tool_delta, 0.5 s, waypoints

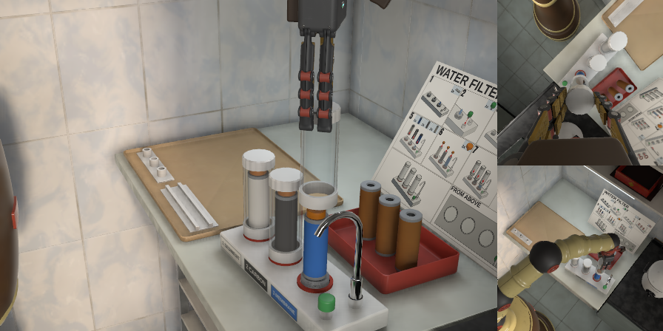R 98 335 906, 0 100 0, 28 0 96, 54. Base. Camera 1471, -1 42 91, 100 1 0

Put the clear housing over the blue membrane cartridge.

R501501577500500500491 B500500500
